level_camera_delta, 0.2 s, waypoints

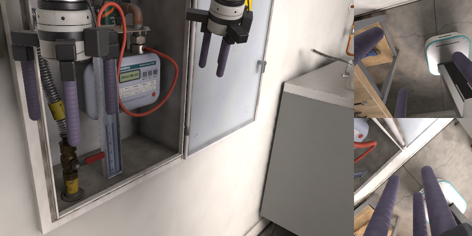R 94 166 715, -5 93 37, 61 -26 75, 40. L -147 190 430, 0 100 0, 68 0 73, 116. Camera 1236, 2 39 92, 100 -4 0

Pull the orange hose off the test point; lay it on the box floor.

R468491499517495502500 L500500500500500500500
